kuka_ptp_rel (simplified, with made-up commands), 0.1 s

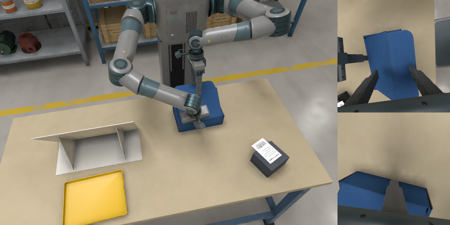R joints 86 21 -101 83 -75 73 -124, 614 -41 55, -21 20 -96, 0 -98 -21, 0. L joints 104 14 -100 123 88 -80 19, 468 -15 186, 18 0 -98, -98 -1 -18, 85. Torso joints 699. Base. Camera 1302 -292 1068, -62 9 -78, 20 98 -4

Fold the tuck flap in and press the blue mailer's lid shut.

R: PTP_REL {A1 0.00, A2 -0.02, A3 0.00, A4 -0.05, A5 0.02, A6 0.02, A7 -0.03}
L: PTP_REL {A1 -0.77, A2 0.01, A3 -1.03, A4 -1.08, A5 -1.07, A6 0.72, A7 -0.89}
